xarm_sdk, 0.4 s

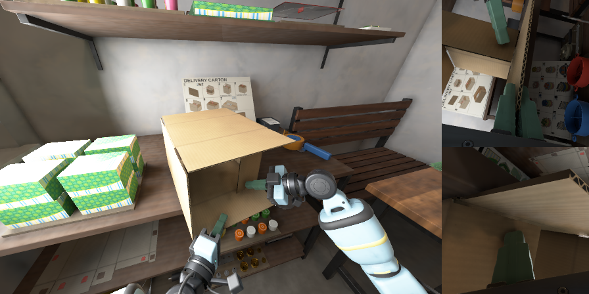R 592 -221 37, 61 67 -43, -79 48 -38, 0. L 513 -103 1, 78 -62 1, 1 0 -100, 3. Base. Head -15 29. Camera 247 -23 405, 84 -23 -49, -26 -97 0
right.set_servo_cartesian([592.1, -221.1, 37.1, -138.3, 54.9, -85.1])
right.set_gripper_position(0)
left.set_servo_cartesian([513.5, -103.2, 0.6, -89.4, 0.3, -128.5])
left.set_gripper_position(23)
base.move(0.0, 0.0, 0.0)
head.move(-15.1, 29.2)

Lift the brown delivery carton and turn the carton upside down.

right.set_servo_cartesian([520.7, -287.8, 59.5, -137.7, 54.9, -85.1])
left.set_servo_cartesian([509.3, -103.4, -0.8, -90.1, 0.0, -129.9])
left.set_gripper_position(1)
base.move(-0.1, 0.0, 0.0)
